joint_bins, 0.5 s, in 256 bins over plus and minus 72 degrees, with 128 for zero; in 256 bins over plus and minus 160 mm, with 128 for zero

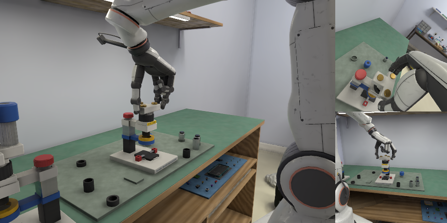R joints -23 1 99 -67 98 70, 556 66 214, 4 2 -100, 34 -94 -1, 96, tips 22 8 177, 33 125 178, 10 125 178, -14 57 92, -30 55 85. Torso joints 328. Base. Camera -117 462 359, 80 -56 -21, -57 -82 1

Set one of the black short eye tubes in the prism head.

126 127 120 124 137 118 156 128 135 128 128 122 128 127 122 128 128 128 128 128 128 128 128 128 128 128
